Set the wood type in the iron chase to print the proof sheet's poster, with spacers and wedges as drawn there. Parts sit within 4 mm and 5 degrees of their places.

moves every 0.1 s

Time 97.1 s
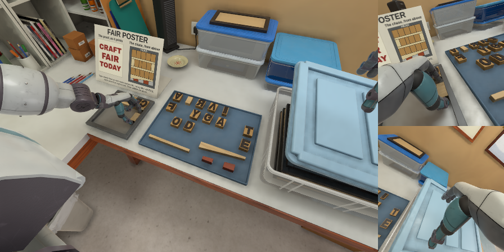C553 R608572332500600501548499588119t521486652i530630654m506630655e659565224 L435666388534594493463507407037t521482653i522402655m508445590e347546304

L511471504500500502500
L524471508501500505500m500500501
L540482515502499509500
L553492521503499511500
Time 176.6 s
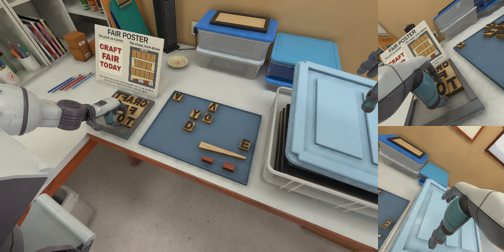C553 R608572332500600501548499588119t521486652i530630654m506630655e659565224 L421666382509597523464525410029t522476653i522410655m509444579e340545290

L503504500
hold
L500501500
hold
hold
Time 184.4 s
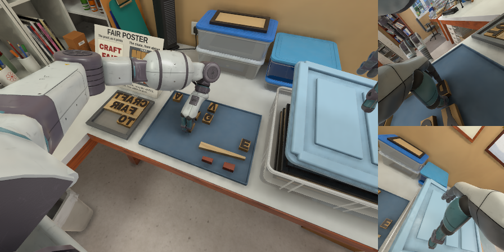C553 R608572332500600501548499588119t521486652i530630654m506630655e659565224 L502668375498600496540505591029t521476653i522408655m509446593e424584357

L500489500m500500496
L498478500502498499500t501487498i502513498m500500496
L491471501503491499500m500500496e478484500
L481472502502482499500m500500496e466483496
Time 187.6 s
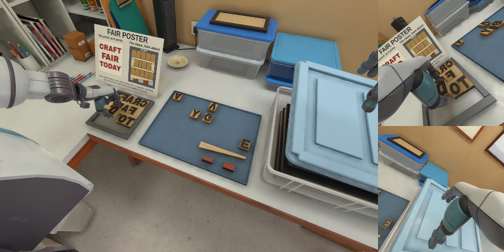C553 R608572332500600501548499588119t521486652i530630654m506630655e659565224 L413655386503600505456506411028t521476653i522410655m509445579e341533292

L492515503501491500500e500511502
L495511501e500507501
Le500503500
hold
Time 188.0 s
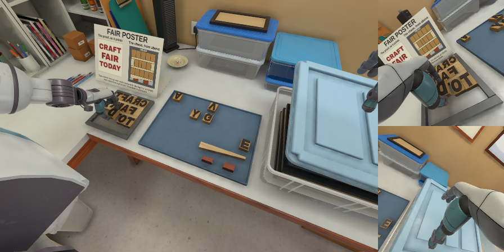C553 R608572332500600501548499588119t521486652i530630654m506630655e659565224 L411659387503600506463507407028t521476653i522410655m509445579e341535292

hold
hold
L499505499504500499500
L498511498508499497500
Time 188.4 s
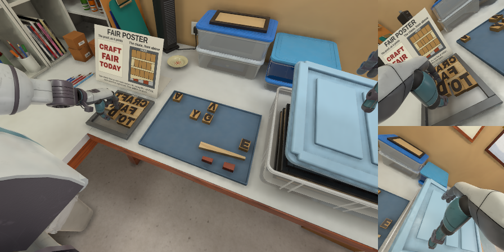C553 R608572332500600501548499588119t521486652i530630654m506630655e659565224 L411660387503600508463509408028t521476653i522410655m509445579e341536291

L499512497510499496500
L500511497510500496500e495517489
L501510497508501496500e497513493
L503508498506501497500e499511497
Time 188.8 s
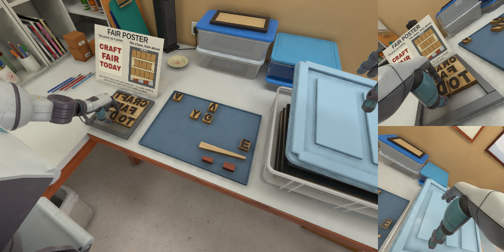C553 R608572332500600501548499588119t521486652i530630654m506630655e659565224 L411665386508597521464523409028t521476653i522410655m509445579e339543287

L504504499
L502503500
L500502500
hold
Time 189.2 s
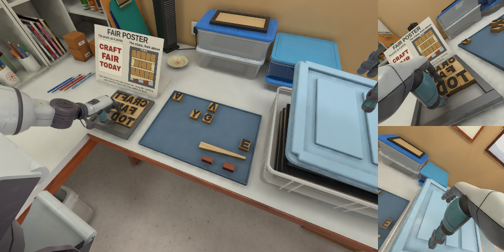C553 R608572332500600501548499588119t521486652i530630654m506630655e659565224 L412667386510597524464526410028t521476653i522410655m509445579e339545287

hold
Lt501490499i501509499
Lt500497500i500503500
Lt500501500i500499500
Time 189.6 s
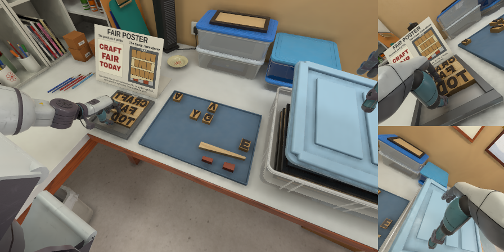C553 R608572332500600501548499588119t521486652i530630654m506630655e659565224 L412667386510597524464526410029t521477653i522409655m509445579e339545287

hold
Lt500501500
Lt500501500i500499500
Lt500503500i499497500
Lt500505500i499494500m500501504
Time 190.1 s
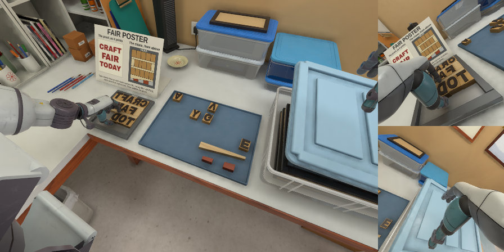C553 R608572332500600501548499588119t521486652i530630654m506630655e659565224 L412667386510597524464526410032t521479653i522407655m509445579e339545287

Li500495500m500501508
Lt500501500m500501510
Lm500500508
L502497504502500499500t501499500m500500506
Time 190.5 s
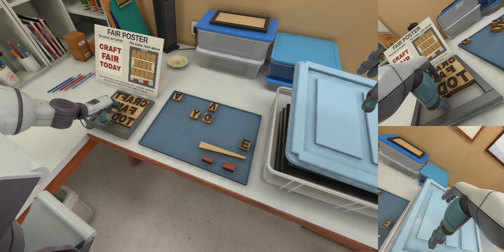C553 R608572332500600501548499588119t521486652i530630654m506630655e659565224 L412667386510597524464526410036t521482653i522403655m509446590e339545287

L503494507503500499500
L502495506503500499500m500500502
L500497502500500500500
L500495501496500501500m500500501
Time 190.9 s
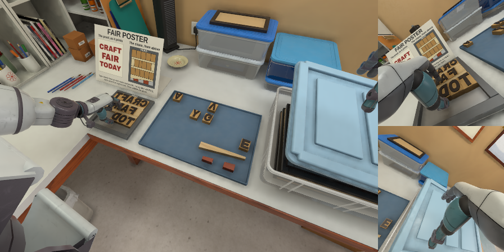C553 R608572332500600501548499588119t521486652i530630654m506630655e659565224 L412664388510596526464528411038t522483653i521402655m509446592e339546287

L501491502493500503500
L501490502491500504500t499498500e505483511
L502490501490500504500e504484509
L504491501492503503500e505487510
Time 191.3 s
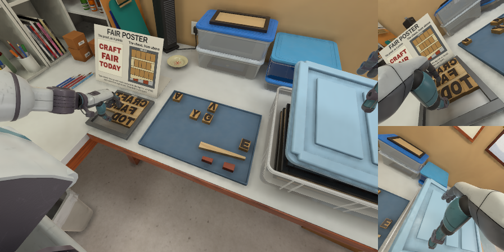C553 R608572332500600501548499588119t521486652i530630654m506630655e659565224 L412660388506599513463515408036t521481653i521402655m509446593e340539290

L507492502494507503500e506488512
L507495503494509503500t500501500e507490514
L508494504494510502500e506491512
L508493504495510502500e507491513
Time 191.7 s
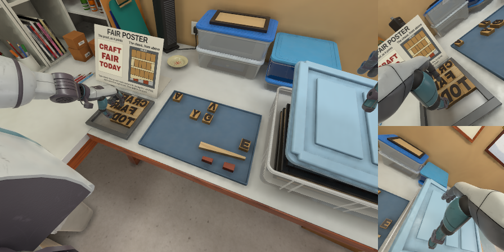C553 R608572332500600501548499588119t521486652i530630654m506630655e659565224 L415657389503600505451506413037t521481653i521402655m509446593e343534295

L508494503495510502500e507494513
L509494503495511502500e505498510
L510497503496513500500
L511499503498514499500
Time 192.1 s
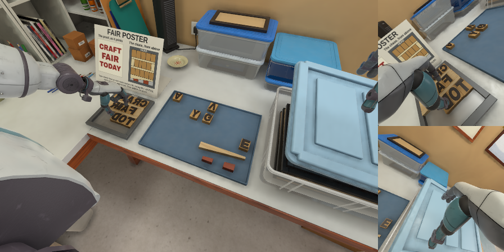C553 R608572332500600501548499588119t521486652i530630654m506630655e659565224 L419656390501600499438500421037t521482653i521402655m509446593e345534300

L511499504499515499500
L512499503499516499500
L513500503499516499500
L514500504499517499500
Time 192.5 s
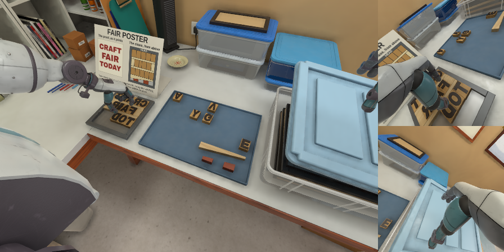C553 R608572332500600501548499588119t521486652i530630654m506630655e659565224 L425655392502600497420500440037t521482653i521402655m509446593e346538303

L519500507499524498500
L524499509499532498500
L529499510498538498500
L533499511497542499500
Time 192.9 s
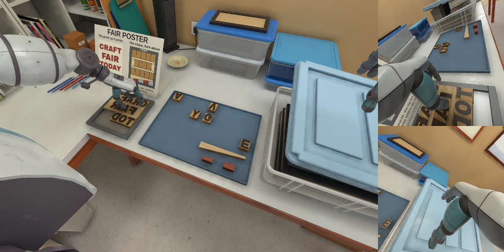C553 R608572332500600501548499588119t521486652i530630654m506630655e659565224 L435655396503600495401502484037t521482653i522402655m509446593e352549313

L536498512497545499500
L536499512497546500500
L536499512497546501500e557538550
L536500512496546502500
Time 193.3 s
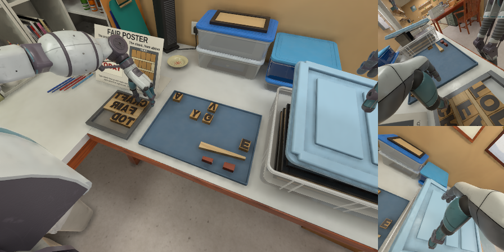C553 R608572332500600501548499588119t521486652i530630654m506630655e659565224 L449654400500600491409504542037t521482653i522402655m509446593e370567332

L537499512497546503500
L537500511498546504500
L537499511498546504500e573512538
L536499511498546505500e573505533
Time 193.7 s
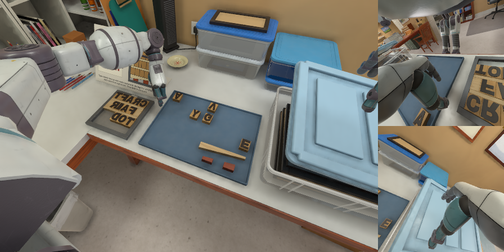C553 R608572332500600501548499588119t521486652i530630654m506630655e659565224 L464654405492599491456505590037t521482653i522402655m509446593e399576349

L537498511499546505500e571495529
L539499512500547505500e569480527
L537500522501541504500e570473524
L534502536501529504500e575483517
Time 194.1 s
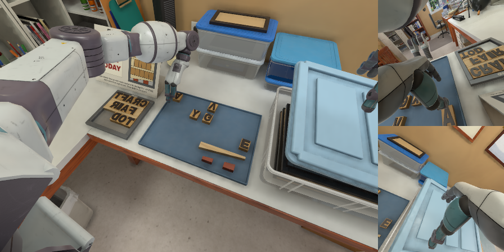C553 R608572332500600501548499588119t521486652i530630654m506630655e659565224 L481654414484599498525506597037t521482653i522402655m509446593e428571361

L526506539502517503500e568497509
L516514529
L506514517
L500508507
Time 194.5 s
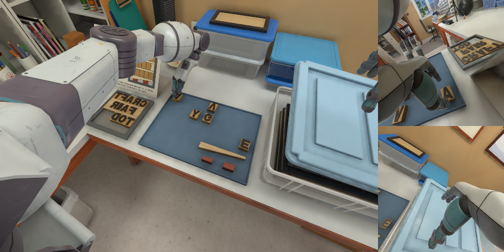C553 R608572332500600501548499588119t521486652i530630654m506630655e659565224 L487658424483598499534507594037t521482653i522402655m509446593e451572363

hold
hold
hold
L499509500501501500500
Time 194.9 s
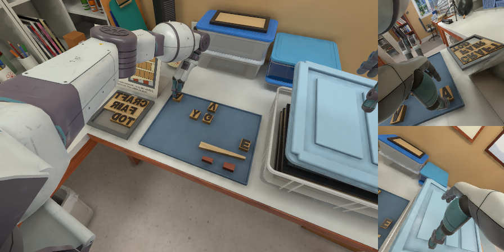C553 R608572332500600501548499588119t521486652i530630654m506630655e659565224 L487658425482598501534505594037t521482653i522402655m509446593e451572364

L498516500502501500500
L498519499
L499517499
L499514498
